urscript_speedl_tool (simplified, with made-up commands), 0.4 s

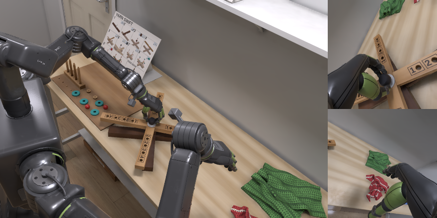R 188 657 480, 0 100 0, 89 0 45, 96, tips 15 -12 123, 21 106 124, 4 106 125, -13 107 122, -28 104 102. L 30 910 913, -2 100 2, -100 -2 6, 27, tips 16 -25 124, 24 -68 125, 6 -66 125, -10 -42 56, -22 -42 51. Base. Camera 1023, 6 67 74, 100 -9 0

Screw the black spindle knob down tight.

right: speedl(in_tool([-0.001, 0.000, 0.000, 0.00, 0.00, 0.00]), a=5)
right: rq_move(0)
right: set_thumb([0.000, 0.000, 0.000])
right: set_index([0.000, 0.000, 0.000])
right: set_middle([0.000, 0.000, 0.000])
right: set_ring([0.000, 0.000, 0.000])
right: set_little([0.000, 0.000, 0.000])
left: speedl(in_tool([0.002, 0.000, 0.000, 0.01, 0.00, 1.14]), a=5)
left: rq_move(225)
left: set_thumb([-0.002, -0.002, -0.001])
left: set_index([0.000, 0.000, 0.000])
left: set_middle([0.000, 0.000, 0.000])
left: set_ring([-0.001, -0.003, -0.002])
left: set_little([0.000, 0.000, 0.000])
set_base([0.000, 0.000, 0.000])
